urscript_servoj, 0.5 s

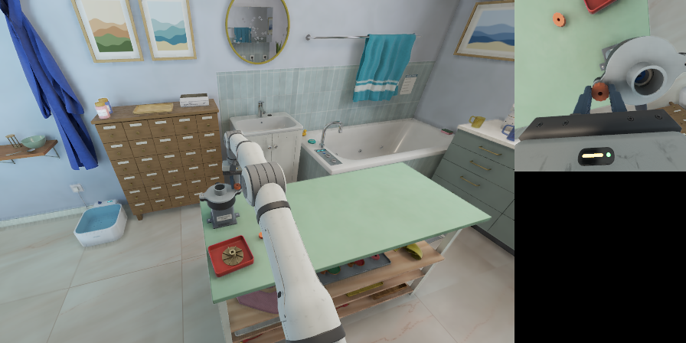R joints -4 61 43 0 76 -168, 795 53 1000, 0 0 -100, 14 99 0, 30. Torso joints 547. Camera 11 131 1598, 81 -17 -55, -21 -98 0
servoj([-0.0735, 1.0696, 0.7434, -0.0031, 1.3329, -2.9248])
rq_move(186)
set_torso([0.547])

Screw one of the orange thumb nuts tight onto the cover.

servoj([-0.0735, 1.0677, 0.7481, -0.0019, 1.3309, -2.6214])
rq_move(206)
